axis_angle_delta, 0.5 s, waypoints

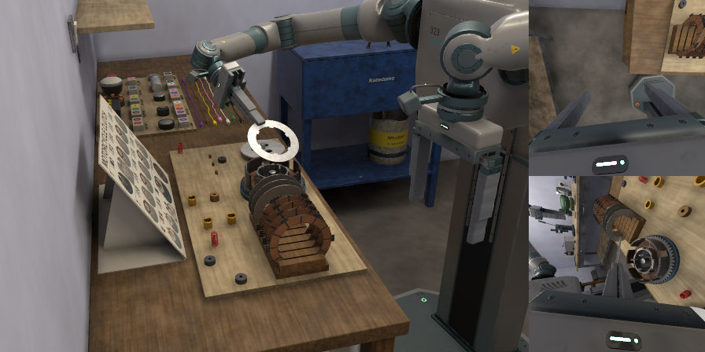R 484 -279 996, -25 83 -50, 8 -49 -87, 2. L 455 390 1081, 0 0 -100, 0 -100 0, 128. Base. Camera 1021 976 1552, -36 -81 -46, -91 41 -2

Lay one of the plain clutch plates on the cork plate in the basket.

right position: 0.3 -1.7 -6.7; rotation: 0.94 0.09 0.33 14.6; gripper: 0.0
left position: 0.1 0.0 0.0
base: 0.0 0.0 0.0
